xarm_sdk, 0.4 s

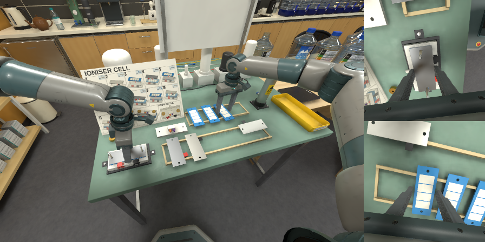R 689 -319 825, 0 0 -100, -22 98 0, 66. L 466 167 841, -1 18 -98, -99 -15 -2, 55. Base. Camera 136 -11 1335, 70 -9 -71, -13 -99 0
right.set_servo_cartesian([689.2, -319.2, 825.1, -179.9, -0.1, -167.4])
right.set_gripper_position(438)
left.set_servo_cartesian([466.4, 166.7, 841.1, -178.8, 10.4, -81.1])
left.set_gripper_position(365)
base.move(0.0, 0.0, 0.0)

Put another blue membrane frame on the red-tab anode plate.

right.set_servo_cartesian([688.4, -319.1, 828.3, -180.0, -0.1, -167.7])
right.set_gripper_position(292)
left.set_servo_cartesian([466.4, 166.7, 843.5, -178.8, 10.4, -81.1])
left.set_gripper_position(439)
base.move(-0.1, 0.1, 0.0)
